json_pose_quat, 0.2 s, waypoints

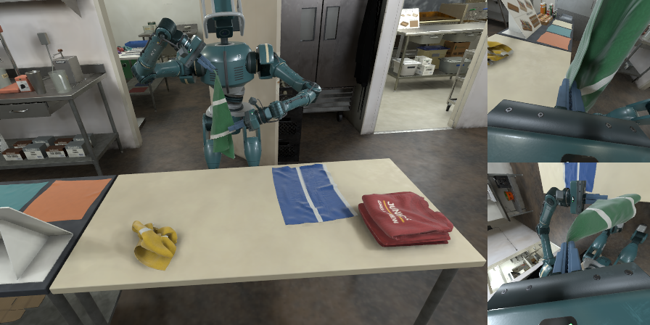R 465 -45 1271, -18 68 -71, 19 -68 -71, 2. L 504 16 1026, -1 -94 -34, -100 1 0, 2. Base. Camera 1582 54 1524, -85 1 -53, 4 100 -5
{"right": {"position": [0.465, -0.045, 1.271], "rotation": [0.379, -0.916, -0.122, 0.045], "gripper": 0.002}, "left": {"position": [0.504, 0.016, 1.026], "rotation": [0.408, 0.578, -0.581, 0.402], "gripper": 0.002}, "base": [0.000, 0.000, 0.000]}

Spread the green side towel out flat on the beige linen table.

{"right": {"position": [0.456, -0.050, 1.265], "rotation": [0.379, -0.916, -0.123, 0.041], "gripper": 0.004}, "left": {"position": [0.489, 0.026, 1.025], "rotation": [0.386, 0.592, -0.595, 0.382], "gripper": 0.000}}
